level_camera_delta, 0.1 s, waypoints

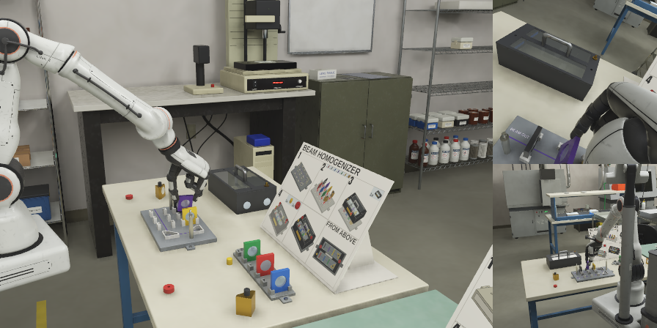R -194 532 1428, -20 97 17, 92 12 37, 23, tips 21 36 176, 22 97 178, 9 64 89, -14 61 79, -31 60 72. Camera 625, 0 29 96, 100 0 0

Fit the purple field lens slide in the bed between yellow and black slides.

R500501500499500499484t502524494i503476493m500500500r500500500l501499501
